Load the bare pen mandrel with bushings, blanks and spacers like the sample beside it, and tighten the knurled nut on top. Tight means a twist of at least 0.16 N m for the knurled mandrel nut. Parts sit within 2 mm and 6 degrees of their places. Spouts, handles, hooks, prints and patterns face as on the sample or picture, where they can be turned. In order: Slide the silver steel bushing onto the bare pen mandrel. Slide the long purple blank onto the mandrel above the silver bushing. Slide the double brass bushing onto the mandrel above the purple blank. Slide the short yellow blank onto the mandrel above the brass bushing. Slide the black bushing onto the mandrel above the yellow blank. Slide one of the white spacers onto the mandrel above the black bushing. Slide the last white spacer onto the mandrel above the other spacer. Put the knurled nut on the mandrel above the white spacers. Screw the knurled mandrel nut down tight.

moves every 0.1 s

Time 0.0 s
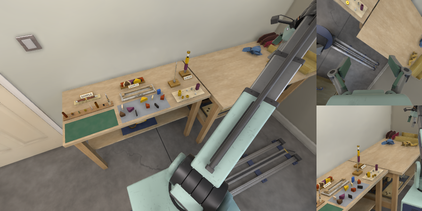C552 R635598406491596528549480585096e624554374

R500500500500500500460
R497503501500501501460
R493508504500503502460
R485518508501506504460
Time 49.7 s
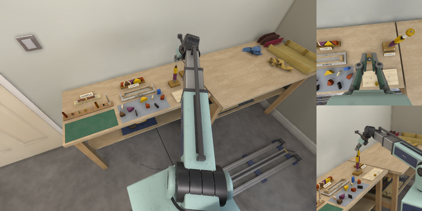C552 R532648465481582555595500532013e540605409

R500514500
R500521500
R500526500
R500524500
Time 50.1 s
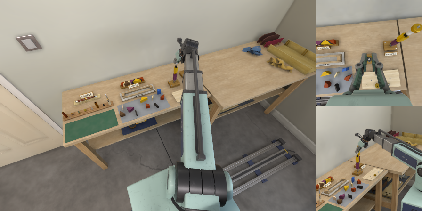C552 R532655465481582555595500532013e540610409

R500519500
R500511500
hold
hold
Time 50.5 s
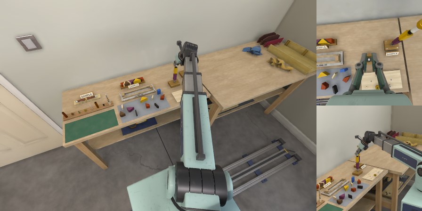C552 R532659465481582555595500532013e540614409

hold
R500500500500500500515
hold
hold
hold
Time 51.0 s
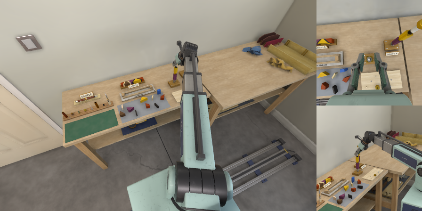C552 R532659465481582555595500532028e540614409

R500500499
R502500495
R504500488
R510500476500501500500
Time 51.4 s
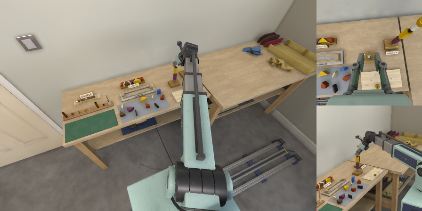C552 R532659463481582555595500532028e540614408

R516503466500502500500
R525514463500504500500
R533526465500507500500
R538538471499509499500
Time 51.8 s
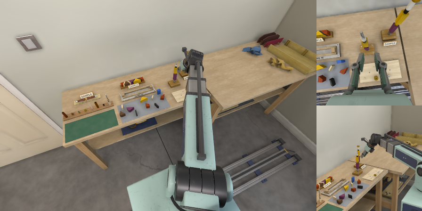C552 R541664451484581556596500527028e545617396

R541543475499510499500
R542546478499511499500
R543547478500511500500
R543547479500511500500
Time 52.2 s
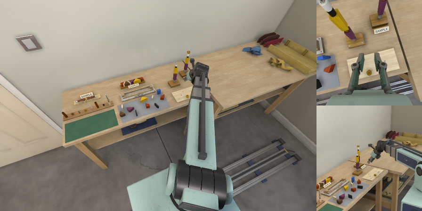C552 R554679444491582557599500516028e553629388

R542546479499511500500
R539543480499511499500
R534539482499510499500
R526530486499507499500
